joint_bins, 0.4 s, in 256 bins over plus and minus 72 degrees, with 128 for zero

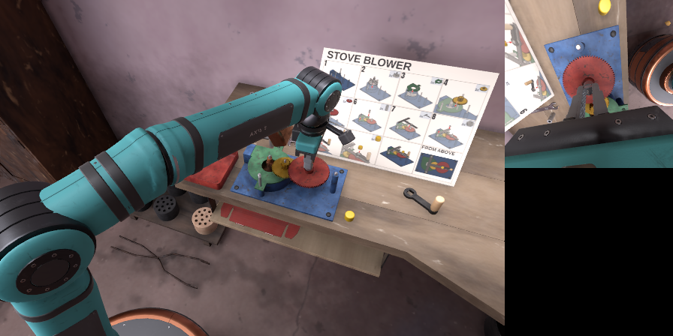R joints 9 9 95 0 76 -116, 733 -106 910, 0 0 -100, -96 -29 0, 14. Camera 235 -382 1583, 45 44 -77, 63 -78 -7

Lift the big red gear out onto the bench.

128 127 122 128 134 128 18
